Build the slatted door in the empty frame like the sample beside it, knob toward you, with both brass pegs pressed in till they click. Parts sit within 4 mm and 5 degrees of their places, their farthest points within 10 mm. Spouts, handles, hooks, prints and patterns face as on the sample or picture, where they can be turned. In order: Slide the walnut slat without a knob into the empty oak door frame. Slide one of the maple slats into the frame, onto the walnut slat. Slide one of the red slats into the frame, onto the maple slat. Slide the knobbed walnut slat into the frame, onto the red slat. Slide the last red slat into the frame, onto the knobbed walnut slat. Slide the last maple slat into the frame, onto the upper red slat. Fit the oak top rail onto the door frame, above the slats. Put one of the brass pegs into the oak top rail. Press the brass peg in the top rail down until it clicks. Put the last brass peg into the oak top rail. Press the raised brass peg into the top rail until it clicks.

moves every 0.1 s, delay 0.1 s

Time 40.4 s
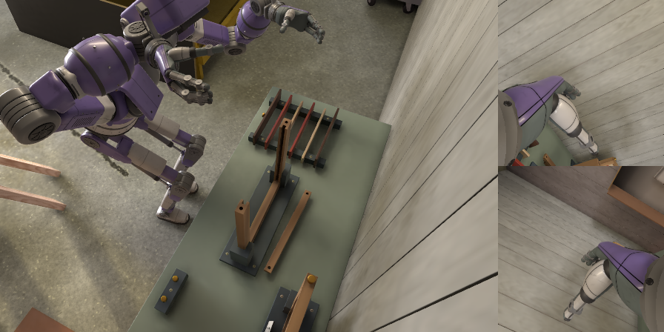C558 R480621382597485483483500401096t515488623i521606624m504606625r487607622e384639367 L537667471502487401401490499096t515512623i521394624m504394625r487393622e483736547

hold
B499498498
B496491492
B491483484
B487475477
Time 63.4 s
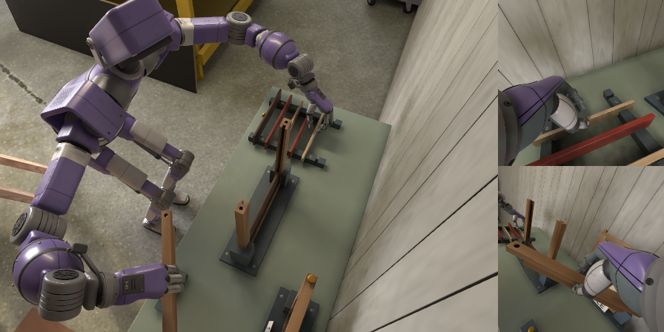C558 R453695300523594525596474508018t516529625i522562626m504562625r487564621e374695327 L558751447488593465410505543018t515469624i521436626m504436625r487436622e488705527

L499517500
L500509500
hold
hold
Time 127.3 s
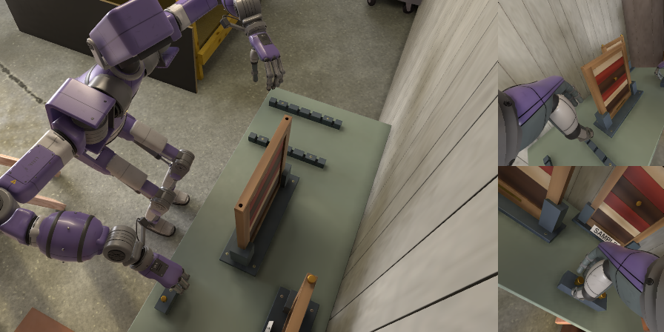C558 R445754315500600500591500458030t515525625i521570625m504570625r488570622e351684334 L508692445499592462442531576058t515490624i521416626m504416626r487416622e474680550

Rt500506500i500496501m500495500r500495500
Rt500505500i500496501m500495500r500495500
Rt500506500i500495500m500495500r500495500
Rt500506500i500492500m500495500r500494500
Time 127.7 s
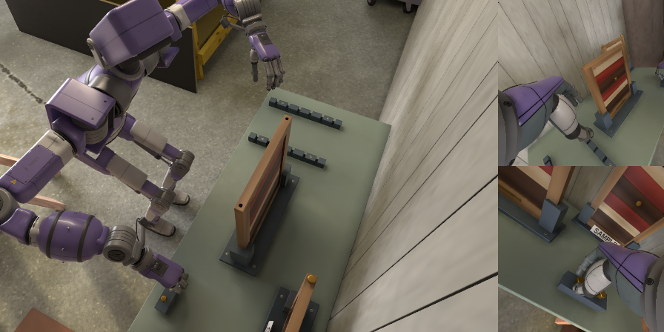C558 R445754315500600500591500458017t515532625i521565626m504563625r488563622e351684334 L508692445499592462442531576058t515490624i521416626m504416626r487416622e474680550

Rt500506500i500493500m500495500r500494500
Rt500501499i500493499m500494499r500494500
Rt501507497i500496498m500498499r500495500
Rt502517494i499493497m501498498
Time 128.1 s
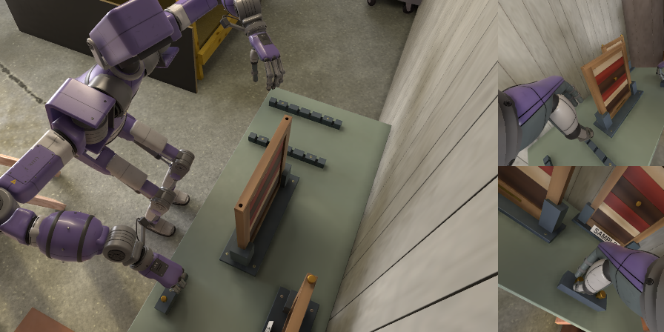C558 R445754315501600500591500458010t515533625i521558626m503558626r488556622e351684334 L508692445499592462442531576058t515490624i521416626m504416626r487416622e474680550

Rt503526490i499489495m501496497
R500499500i499487495m501494497
R500493500i499486495m500492497
R501486500
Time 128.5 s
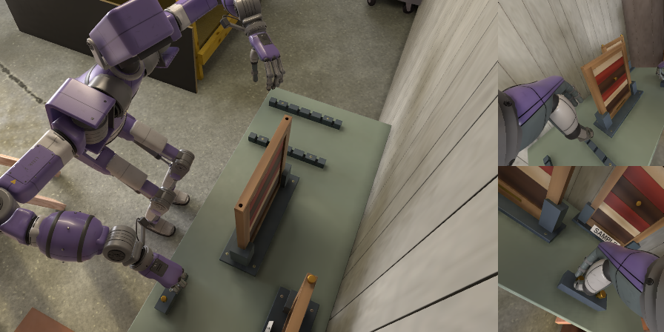C558 R445754315500600500591500457007t515538624i522559626m504560625r488554622e351684334 L508692445499592462442531576058t515490624i521416626m504416626r487416622e474680550

R500480500
R500474500t502521492
R500464500
R500454500
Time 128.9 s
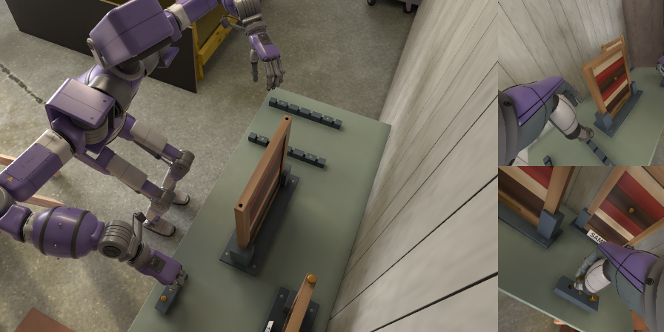C558 R445744315501600500590500457006t515539624i522559626m503560626r488554622e350683335 L508692445499592462442531576058t515490624i521416626m504416626r487416622e474680550

R500447500e498502501
R500444500
R501442500
R501442502
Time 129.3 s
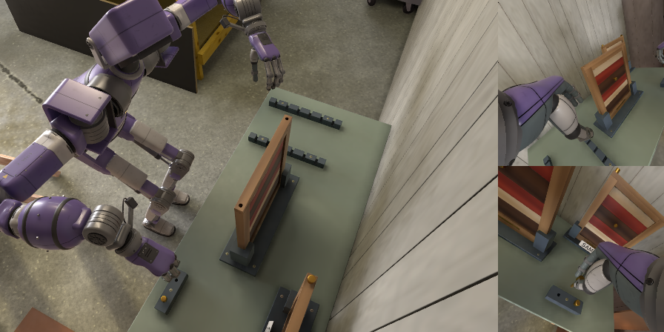C558 R445722315501600500590499457006t515539624i522559626m503560626r488554622e349683336 L508692445499592461442531576058t515490624i521416626m504416626r487416622e473679550

R504443504
R506443506
R509445508t501520492m501491496
R511445511
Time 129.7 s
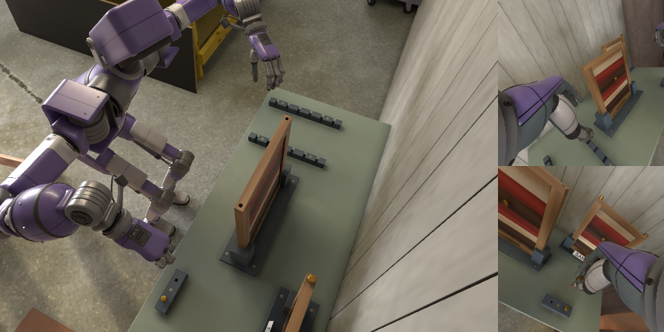C558 R447699317501600500591499458006t515539624i522559626m503560626r488554622e355683332 L508692445499592462442531576058t515490624i521416626m504416626r487416622e473680550

R515447516
R518450520e562496489
R523454525e563488494
R527459529e558479500
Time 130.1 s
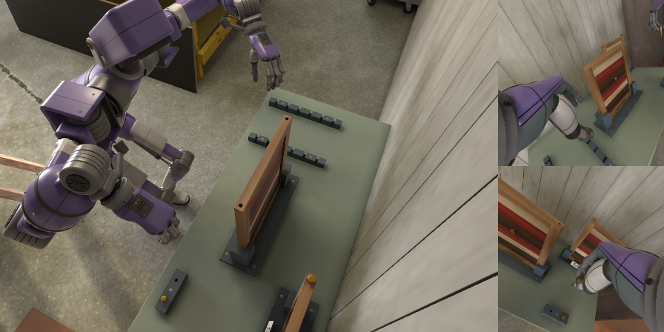C558 R453677324501600501591499458006t515539624i521559626m503560626r488554622e377683326 L508692445499592462442531576058t515490624i521416626m504416626r487416622e473679550

R531466533e550473505
R534471537e541468509
R536479539e535471511
R537484541e538474514
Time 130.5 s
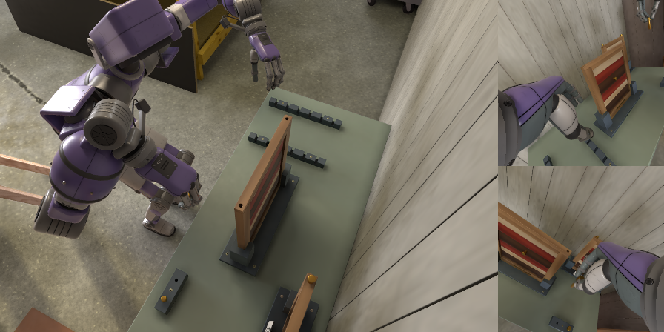C558 R466663338500600500591500457006t515539624i522559626m503560626r488554622e397673328 L508692445499592462442531576058t515490624i521416626m504416626r487416622e473680550

R539491542e536479515
R539496542500500500500e533480517
R539499542e533482519
R539500542e535486521
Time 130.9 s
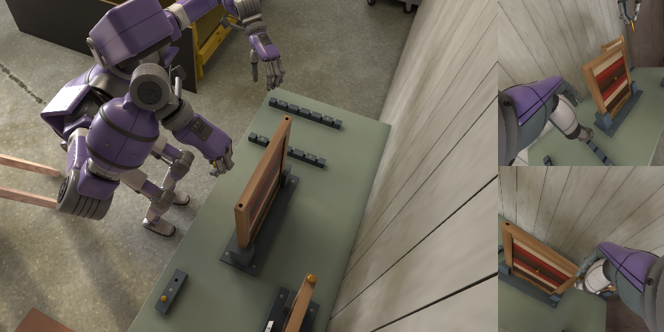C558 R482660355500600500590500457006t515539624i521559626m503560626r488554622e412663334 L508692445499592462442531576058t515490624i521416626m504416626r487416622e473679550

R539500542e536488524
R539501542e536489527
R539501543t501519492i499486494m501490495e534490529
R538501541
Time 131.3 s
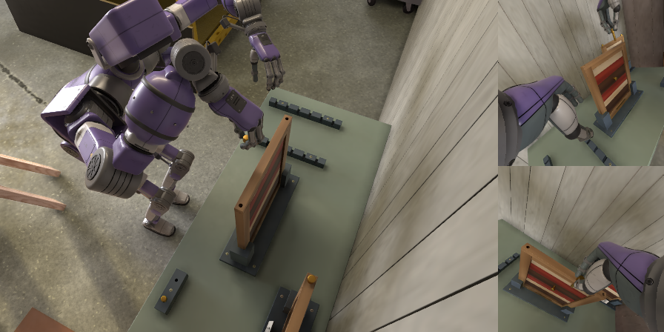C558 R498660372500600500590501457006t515539624i522559626m503560626r488554622e427658344 L508692445499592462442531576058t515490624i521416626m504416626r487416622e473680550

R536501539
R533502536
R530503533
R529503531
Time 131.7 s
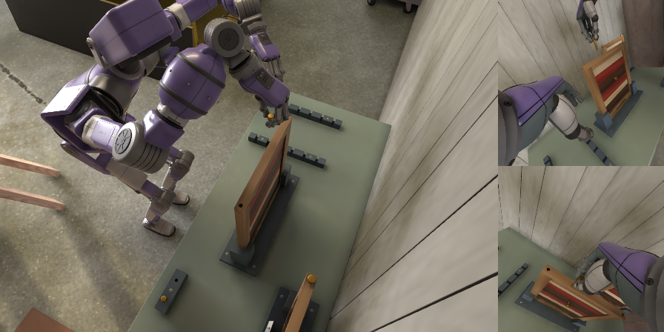C558 R513661388499600500590501457006t515538624i522557625m503560625r488554622e440654357 L508692445499592462442531576058t515490624i521416626m504416626r487416622e473679550

R525504527
R521506523
R513509515
R506510507
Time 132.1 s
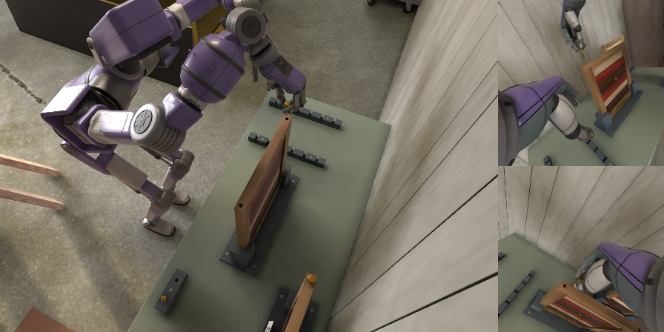C558 R522663399500600500591500457006t515538624i522557625m503560625r488554622e448653369 L508692445499592462442531576058t515490624i521416626m504416626r487416622e473680550

R502508502
hold
hold
hold
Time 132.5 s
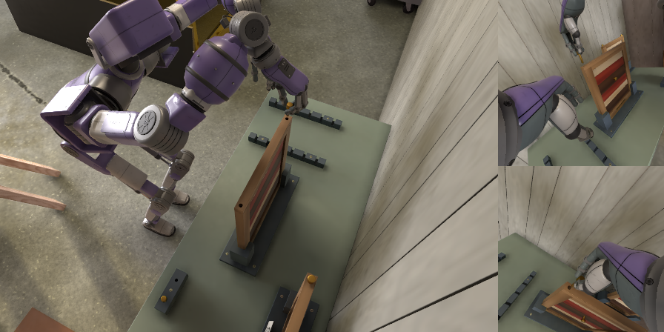C558 R523665400500600500590500457006t515538624i522557625m503560625r488554622e449655370 L508692445499592462442531576058t515490624i521416626m504416626r487416622e473680550

hold
R500502499e498498498
R500505500
R500506500
R500506500
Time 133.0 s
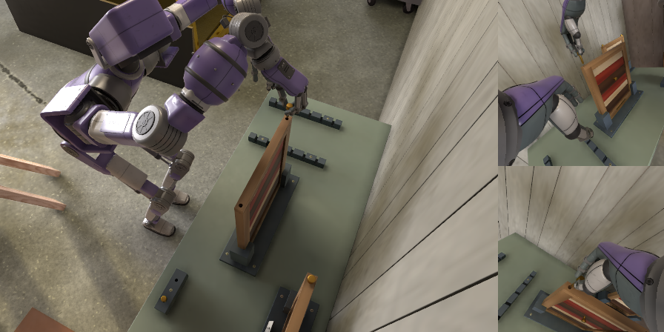C558 R523667400500600500591500458006t515538624i522557625m503560625r488554622e449655369 L508692445499592462442531576058t515490624i521416626m504416626r487416622e473679550

R500505499
R500505500
R500505500
R500505500
